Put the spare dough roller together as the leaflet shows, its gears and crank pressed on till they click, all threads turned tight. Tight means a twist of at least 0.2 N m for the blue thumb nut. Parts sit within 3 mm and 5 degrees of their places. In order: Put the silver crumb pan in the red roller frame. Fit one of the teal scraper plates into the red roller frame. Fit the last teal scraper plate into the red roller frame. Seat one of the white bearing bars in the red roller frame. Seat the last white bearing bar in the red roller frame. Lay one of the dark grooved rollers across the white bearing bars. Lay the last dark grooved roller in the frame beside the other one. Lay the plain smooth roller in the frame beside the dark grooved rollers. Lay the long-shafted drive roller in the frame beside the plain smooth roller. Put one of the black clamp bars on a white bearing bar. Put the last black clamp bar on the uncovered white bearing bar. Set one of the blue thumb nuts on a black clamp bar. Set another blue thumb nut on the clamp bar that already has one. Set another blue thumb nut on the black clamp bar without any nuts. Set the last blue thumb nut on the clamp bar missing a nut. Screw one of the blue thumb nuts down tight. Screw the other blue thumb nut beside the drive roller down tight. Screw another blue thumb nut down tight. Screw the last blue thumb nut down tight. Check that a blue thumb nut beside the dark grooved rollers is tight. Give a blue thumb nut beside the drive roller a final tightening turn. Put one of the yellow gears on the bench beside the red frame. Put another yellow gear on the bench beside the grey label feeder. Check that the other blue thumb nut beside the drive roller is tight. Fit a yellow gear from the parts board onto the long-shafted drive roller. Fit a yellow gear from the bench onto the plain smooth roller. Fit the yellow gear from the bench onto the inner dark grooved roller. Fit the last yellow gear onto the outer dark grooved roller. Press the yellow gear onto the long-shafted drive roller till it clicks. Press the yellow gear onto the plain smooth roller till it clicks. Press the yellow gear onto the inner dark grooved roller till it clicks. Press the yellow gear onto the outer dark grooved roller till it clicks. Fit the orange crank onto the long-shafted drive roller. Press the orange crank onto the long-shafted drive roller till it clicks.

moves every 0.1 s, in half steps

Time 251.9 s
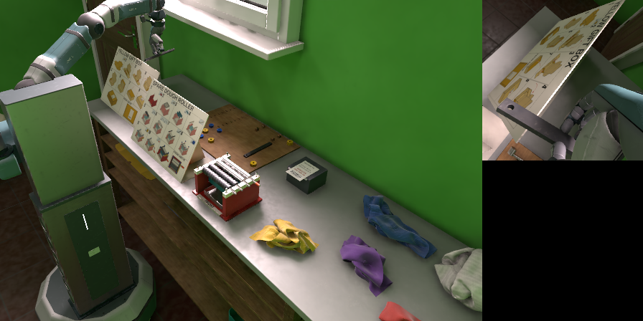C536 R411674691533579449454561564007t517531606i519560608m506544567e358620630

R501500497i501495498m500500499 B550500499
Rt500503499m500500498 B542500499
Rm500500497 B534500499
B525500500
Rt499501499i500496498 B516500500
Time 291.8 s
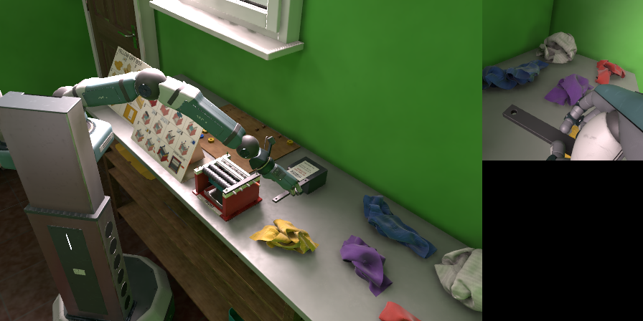C536 R546720507535588531567500426006t518532606i519561608m506545563e432633531

R475486527502498501500
R451480548
R429484567504496501500
R416490579505494504500i500496498
R411496581505494504500
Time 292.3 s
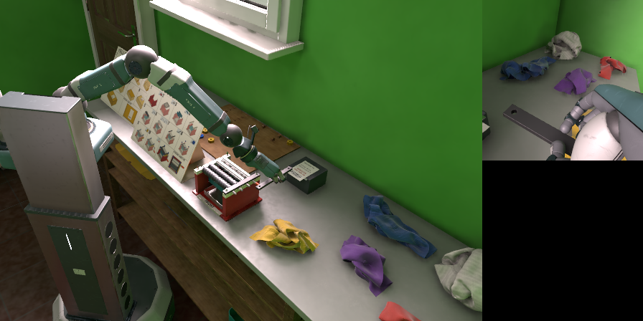C536 R530717522533588535569503428006t518532606i518561608m506545563e426617537

R408498578505494504500
R404500576505494504500i501495498
R400500575505494504500
R399500572505494504500
R397500567505494504500
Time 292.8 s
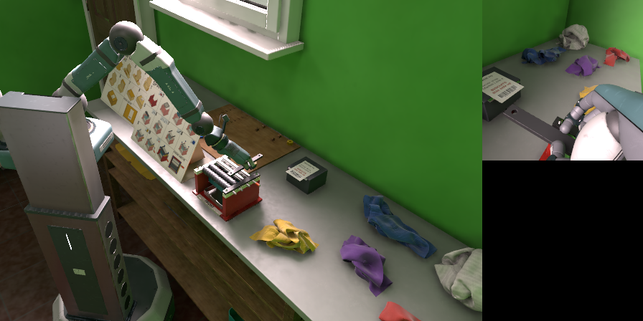C536 R505716540529587539573506432006t519532606i518561608m506545563e415602544

R396500565505494504500
R394500562505494504500
R397500556504494506500
R411500547
R431500535503496503500
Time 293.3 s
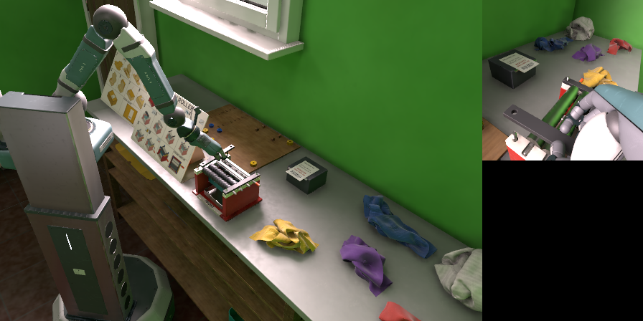C536 R482716552525587543575510435006t519532606i518561608m506545563e403592550

R456502524
R480502512
Rt500501499i500497498
Rm500499502
Rm500499503
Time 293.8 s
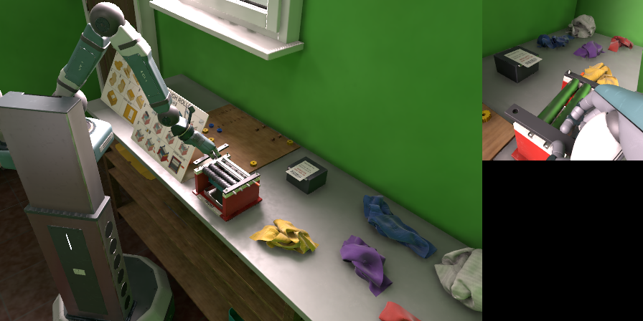C536 R476717555524587544576512436006t519532607i518561608m506545564e401590551

Rm500499503
R500500500502502501500m500499503
R503502497506506502500
R507504494507510505500
R507506492509512505500
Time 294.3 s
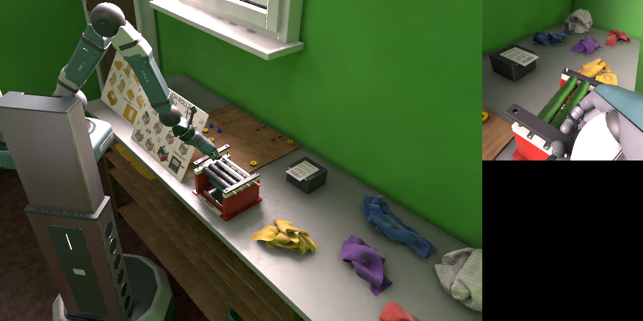C536 R477717555524585546572516432006t519532607i518561608m506543568e401591550

R507504494509512505500
R503502497
R501502498
R500506500
R500510500
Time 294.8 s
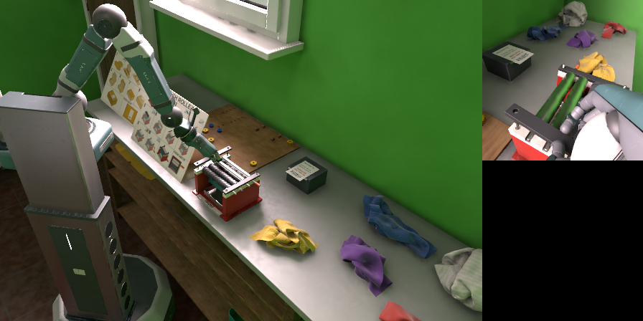C536 R477719554525584548569519430006t519532607i518561608m506543568e403591550

R500512500
R500512500
hold
hold
R497500501
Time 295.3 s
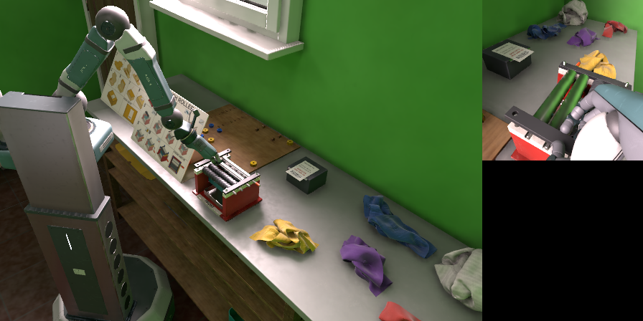C536 R477720554525584548569519430006t519532607i518561608m506543568e404593550

hold
hold
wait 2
R500500500501502503500
hold
R501500498501502503500
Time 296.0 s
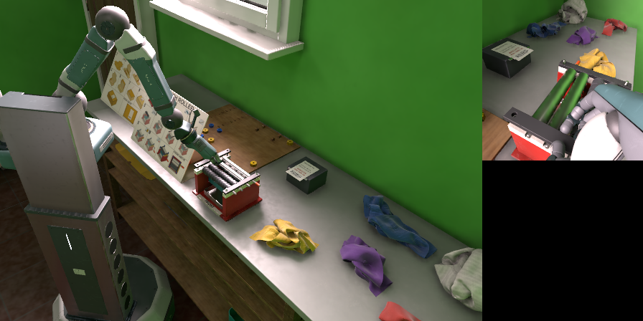C536 R477721554524584548568520430006t519532607i518561608m506543568e404593550

R500500500502502501500
R500500500502502501500
hold
R499500502
hold
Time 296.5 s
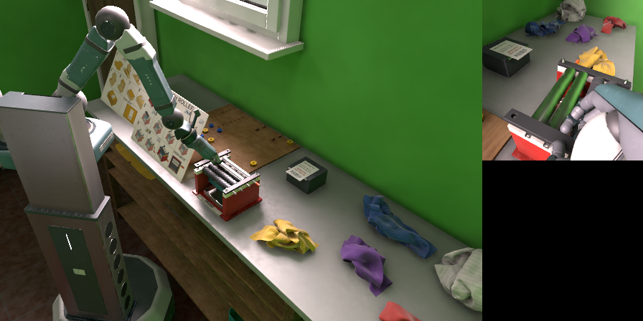C536 R477721554524584548567521429006t518532607i518561608m506543568e404593550

R497502501501500503500
R498504499501502503500
R498506499503504503500
R500508500
R500508500501502503500
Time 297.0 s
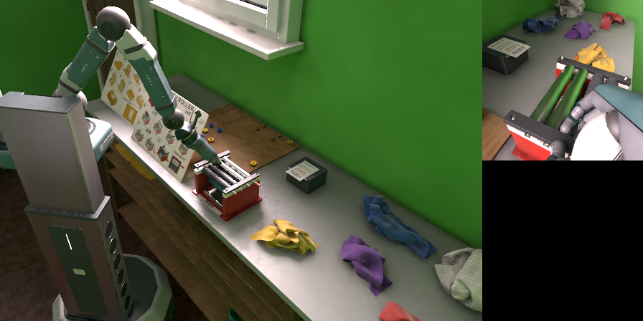C536 R477722554523584549566524428006t518532606i518561608m506543568e405593550

R500506500
hold
hold
hold
Ri500498500
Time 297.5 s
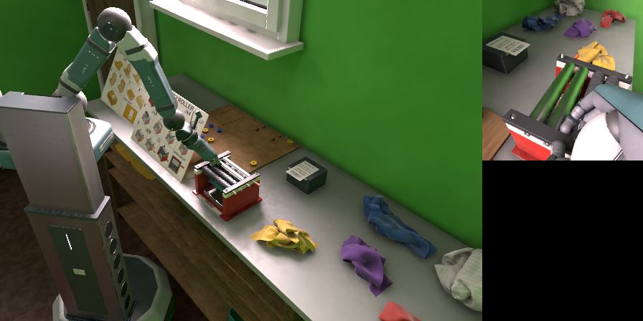C536 R477723555523584549565524428006t518532606i518561608m506543568e406594550

Rt499500500i500499500
Rt500498500i500502500
Rt500495502i500505500
Rt500494501i499507500m500500502
Rt499496500i499505500m500500504
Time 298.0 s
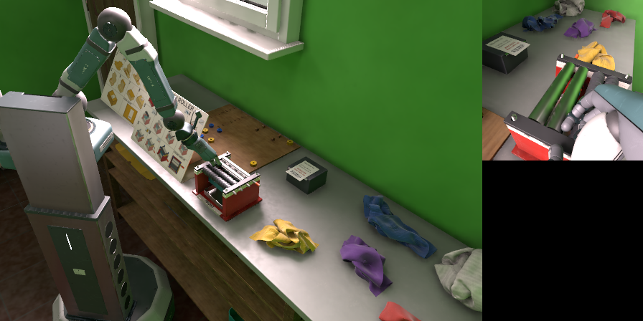C536 R477723555523584549565524428013t518527608i517567608m506543569e406594550

Rm500500505
hold
Rm500500503
Rm500501503
Rm500501503
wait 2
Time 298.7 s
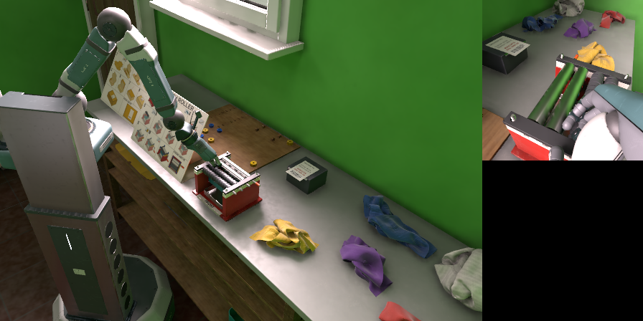C536 R477722554523584549565524428015t517526607i517568608m506544575e406594550

R502476501
R508454495499500502500
R533454470494496510500m500500499
R561472442489492517500
R581484420487490523500
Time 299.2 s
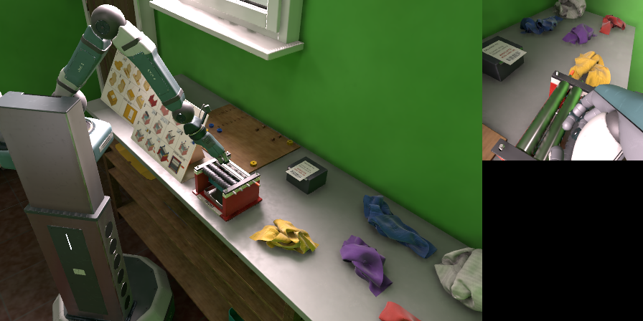C536 R485715546514588546566526429015t517526607i517568608m506544575e402592548

R585490409486488525500
R577490401489486524500
R568492402491488522500
R554494416493490517500
R537496437496492511500
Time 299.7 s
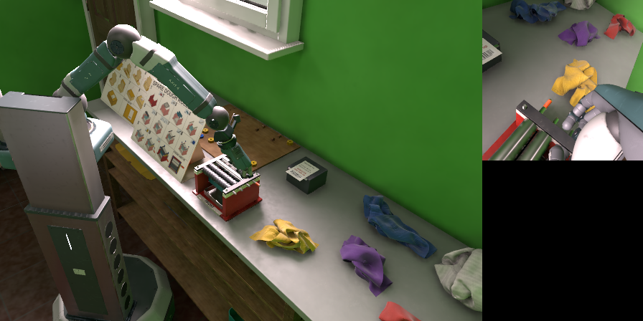C536 R502713524492592539567534434015t517526607i517568608m506544575e414602539

R517496466498496506500
R505498487
hold
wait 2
Rt500498504i499503505
Rt501488513i498515514
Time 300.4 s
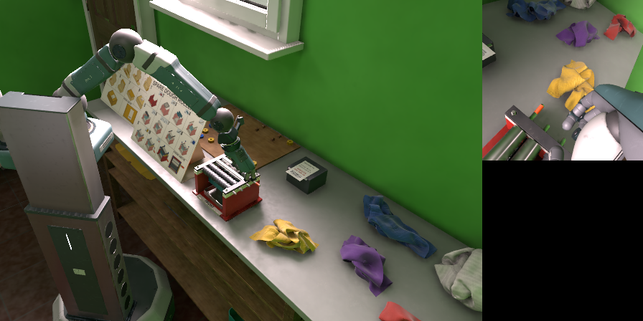C536 R503713521490592538567534434016t517525608i517569609m506544575e416605537

Rt501474517i498529516
Rt500467512i500532509
Rt500475504
Rt497487499
Rt497495498
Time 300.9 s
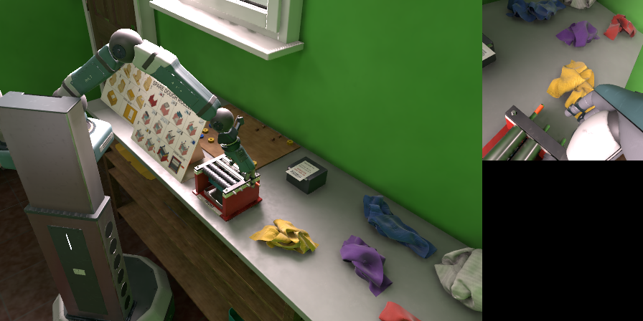C536 R503713521491592538567534434068t518491624i515605624m506544575e416605537

hold
R500502500t499509501i499495502
R500508500t500517501i500489501
R501514498498498499500t500517501i500489501
Rt500513500i500488500
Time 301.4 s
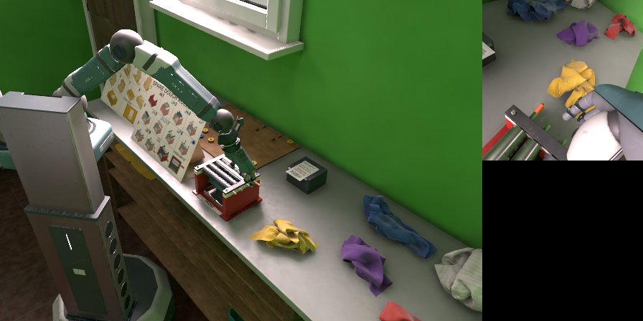C536 R503714521491592538568534435051t515503624i515595625m506544575e417606536

R500506500t500513500i500488500
Rt500514500i500488500
Rt500506500i500488500
Rt500503500i500489500
Rt500501500i500495500
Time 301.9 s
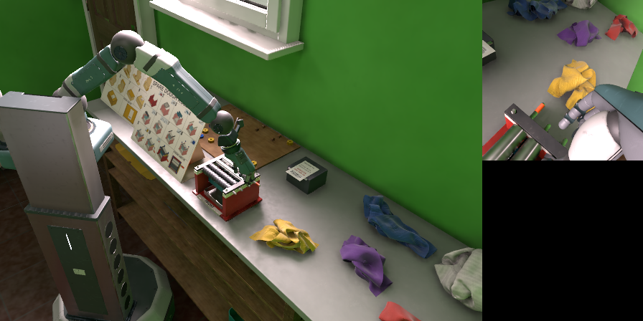C536 R504715521491592538568534435029t515517624i515577625m506544575e417606536

Rt500502500i500496500
Rt500503500
Ri500495499m500500499
Rt500502500i500497500
Ri500501500
hold
Rm500500501
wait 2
R497514501
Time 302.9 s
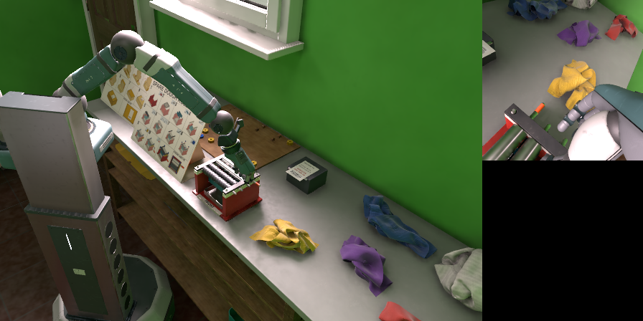C536 R504715521491592538568534435023t515520624i516574625m506544574e417606536

R497526503
R496530505
R495522507502500501500
R493512508
R493504508
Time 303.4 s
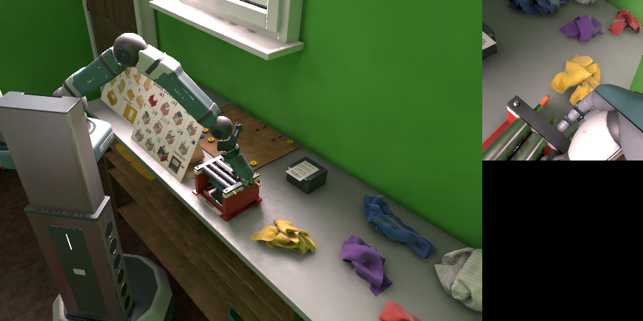C536 R502720522490592538568534435023t515520624i516574625m506544575e418608536

R495500507500498500500
R496500505
R496500505i500499500
hold
Ri500497500
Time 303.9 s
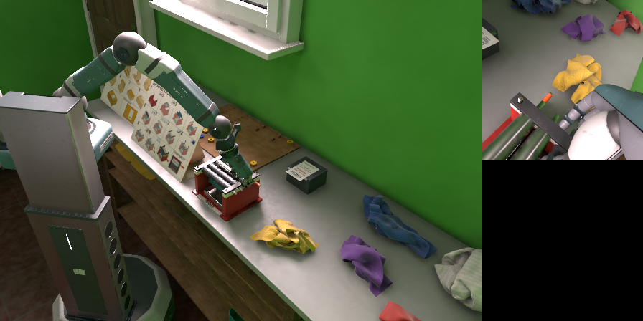C536 R501720523490592538568534435024t515521624i515576626m506544575e418607537

hold
R501500498
R504500495i500496500
R505498493500502500500i500496500
R507496492
Ri500499500
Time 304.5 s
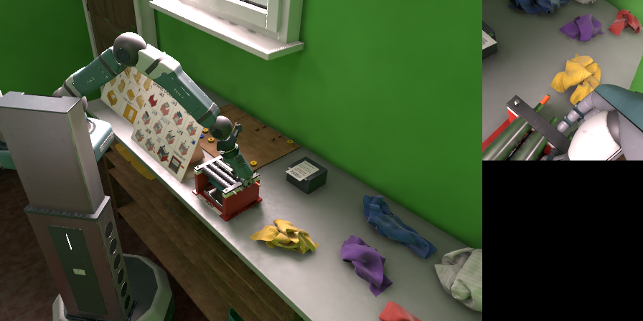C536 R502720522490592538568534435023t515521624i515572626m506544575e418608536

R501498498i500501500
hold
hold
R500472500i500501500
R502444507500498500500
R507438543500490500500
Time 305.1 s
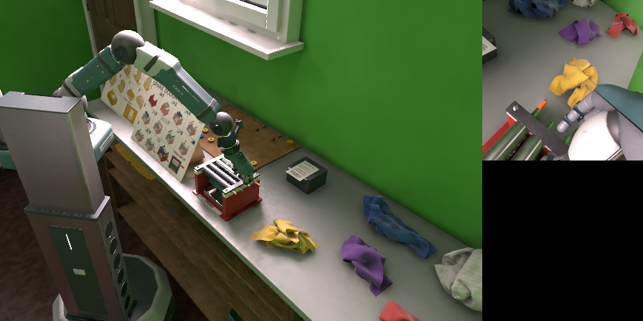C536 R503714522490592538568534435023t515521624i515573626m506544575e416605537

R510450585498482499500
R512468614498474499500
R509478626498472499500
R503484630498472499500
R498486632499472497500
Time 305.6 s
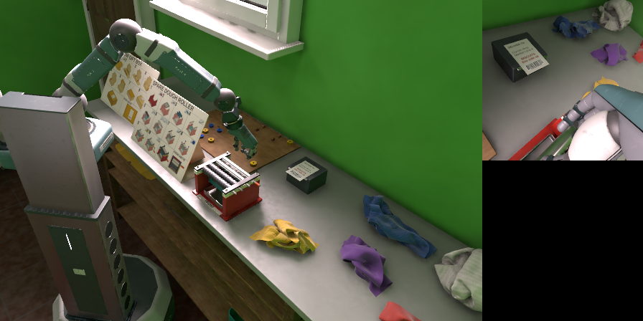C536 R505706548483593534581533450023t515521624i515573626m506544575e414601548

R492488632499470497500
R487490632499470497500
R483494633497468497500
R481498632497466497500
R477504631496464494500
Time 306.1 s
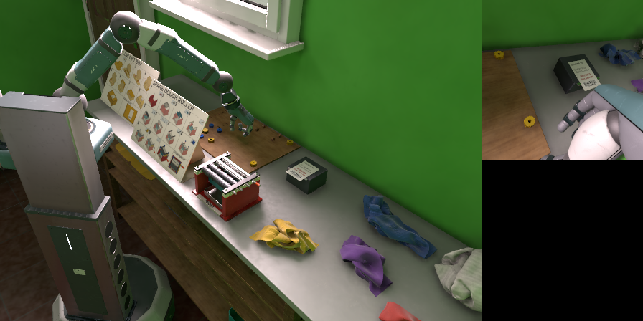C536 R501704578478594527591530472023t515521624i515573626m506544575e412599561

R476510632497460492500
R475518632495458492500
R471524630494454489500
R470530628494452487500
R466532626492452486500
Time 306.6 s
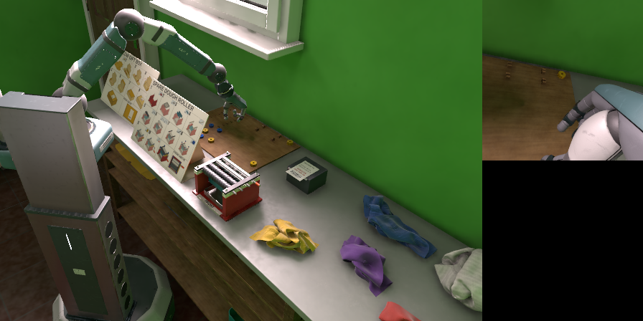C536 R495708610478597513597522507023t515521624i515573626m506544575e411601575

R462534625493452484500
R459540621493452484500
R455550616495454485500
R454560607495458485500
R459578589496466488500
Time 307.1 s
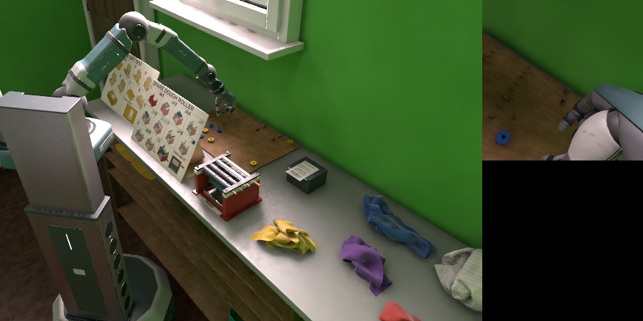C536 R485721642489599498587511549023t515521624i515573626m506544575e411608589

R467590569497474490500
R478584539500486494500
R489566517501494496500
R496538505
hold
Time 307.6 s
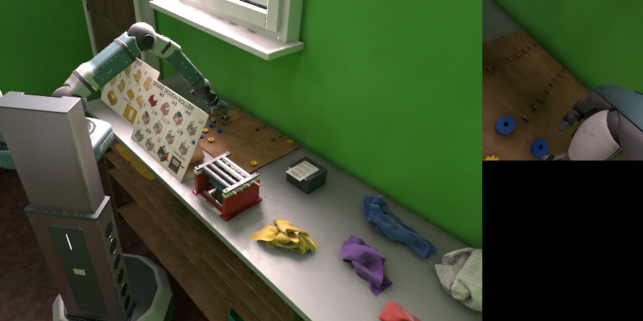C536 R480739651494600496580507559023t515521624i515573626m506544575e414620597

hold
hold
hold
hold
R501520498
R499538497
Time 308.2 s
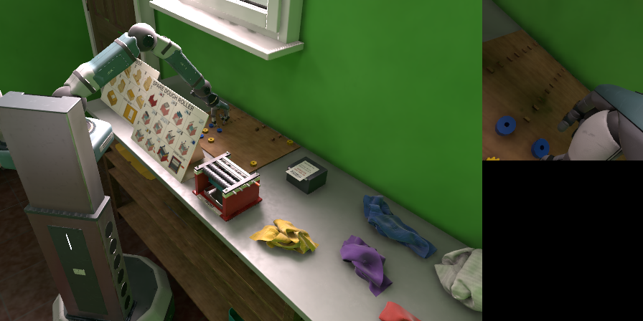C536 R480740651494600496580507559023t515521624i515573626m506544575e415621598

R501546498
R500540500
R499526497
hold
R500502500
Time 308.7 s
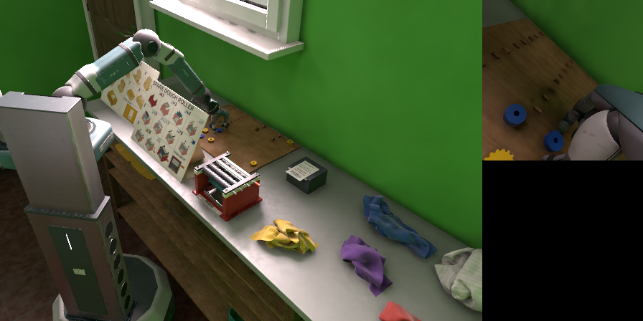C536 R480748651495600496580507559023t515521624i516573626m506544575e417626599

hold
Rt500505500i500495500
Ri500495500
Rt500505500i500494500
Rt500504500i500494500
Rt500504500i500494500
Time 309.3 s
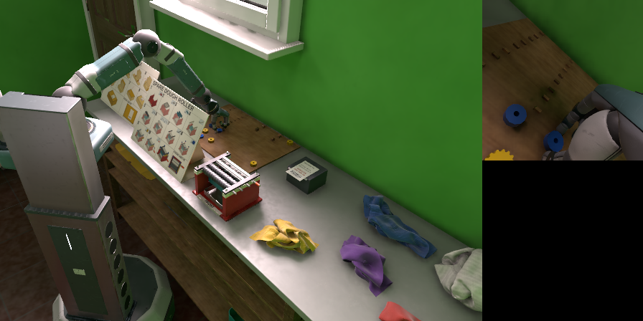C536 R480748651495600496580507559016t515526624i515569626m506544575e417626599

Rt500504500i500493500
Rt499504500i500493500
Rt500501500i500497499
Rt500504499i501494498m500500498
Rt501508498i501491497m500500497
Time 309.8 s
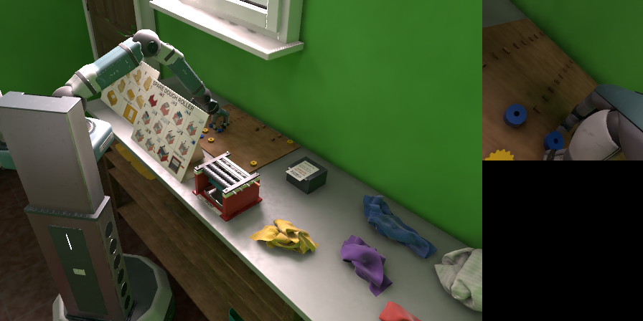C536 R480748651495600496580507559011t515528625i515563626m506544574e417626599

R501496498i501492498
R504474495t501509498i501491498m500500497
R512452485500502500500m500500497
R534450455500510500500m500500497
R558462422499518502500m500500497
